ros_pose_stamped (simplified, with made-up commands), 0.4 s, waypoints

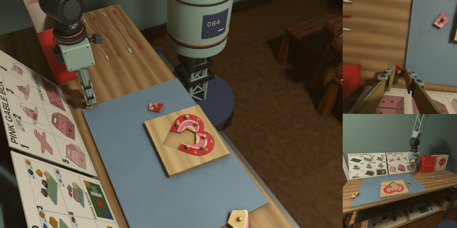R 289 -611 51, 0 1 -100, 100 -5 0, 33. Base. Camera 1086 -704 827, -58 30 -76, 46 89 0
pose: {position: {x: 0.2893, y: -0.6106, z: 0.0514}, orientation: {x: -0.725, y: -0.689, z: -0.001, w: 0.003}}
gripper: {position: 0.0334}
base: {forward: 0.0000, left: 0.0000, turn_left: 0.000}

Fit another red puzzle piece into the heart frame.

pose: {position: {x: 0.2899, y: -0.6111, z: 0.0432}, orientation: {x: -0.725, y: -0.689, z: -0.001, w: 0.002}}
gripper: {position: 0.0003}
